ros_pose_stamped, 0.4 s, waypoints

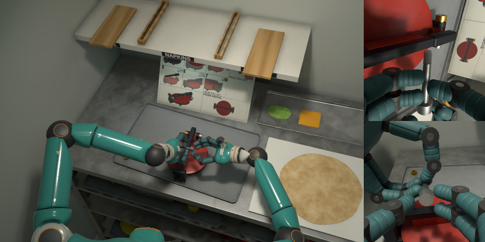R 553 -11 148, 3 96 -27, 100 -3 0, 20, tips 0 -19 145, 12 18 146, -12 18 146. L 556 34 137, 69 -15 -71, 73 7 69, 2, tips 0 11 130, 12 -8 130, -12 -8 131. Base. Camera -219 -333 1374, 56 27 -78, 34 -94 -7
right_pose: {position: {x: 0.5530, y: -0.0105, z: 0.1477}, orientation: {x: -0.573, y: -0.555, z: -0.434, w: 0.418}}
right_gripper: {position: 0.0201}
right_thumb: {thumb_x: 0.0000, thumb_y: -0.0193, thumb_z: 0.1451}
right_index: {index_x: 0.0115, index_y: 0.0178, index_z: 0.1462}
right_middle: {middle_x: -0.0115, middle_y: 0.0181, middle_z: 0.1463}
left_pose: {position: {x: 0.5561, y: 0.0339, z: 0.1373}, orientation: {x: 0.652, y: 0.656, z: 0.203, w: 0.321}}
left_gripper: {position: 0.0020}
left_thumb: {thumb_x: 0.0000, thumb_y: 0.0113, thumb_z: 0.1303}
left_index: {index_x: 0.0115, index_y: -0.0079, index_z: 0.1304}
left_middle: {middle_x: -0.0115, middle_y: -0.0077, middle_z: 0.1312}
base: {forward: 0.0000, left: 0.0000, turn_left: 0.000}

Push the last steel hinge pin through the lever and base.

right_pose: {position: {x: 0.5534, y: -0.0024, z: 0.1463}, orientation: {x: -0.572, y: -0.556, z: -0.433, w: 0.420}}
right_thumb: {thumb_x: 0.0000, thumb_y: -0.0194, thumb_z: 0.1451}
right_index: {index_x: 0.0115, index_y: 0.0182, index_z: 0.1462}
right_middle: {middle_x: -0.0115, middle_y: 0.0183, middle_z: 0.1462}
left_pose: {position: {x: 0.5560, y: 0.0337, z: 0.1382}, orientation: {x: 0.651, y: 0.657, z: 0.204, w: 0.321}}
left_gripper: {position: 0.0000}
left_thumb: {thumb_x: 0.0000, thumb_y: 0.0077, thumb_z: 0.1277}
left_index: {index_x: 0.0115, index_y: -0.0066, index_z: 0.1292}
left_middle: {middle_x: -0.0115, middle_y: -0.0044, middle_z: 0.1294}
base: {forward: 0.0007, left: -0.0001, turn_left: 0.000}
